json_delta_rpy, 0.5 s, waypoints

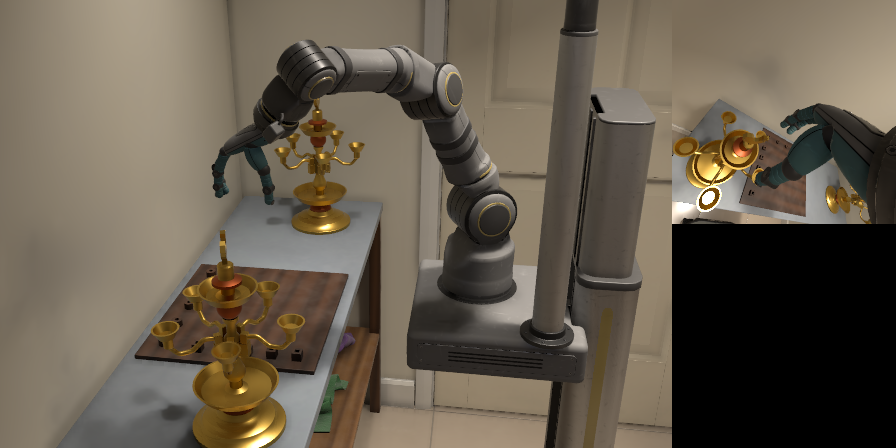R 406 312 432, 0 0 -100, 96 -29 0, 70, tips 13 -2 104, 20 81 106, 5 81 105. Base. Camera 77 1316 857, 17 -89 -42, -98 -18 -2

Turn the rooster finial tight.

{"done": true}
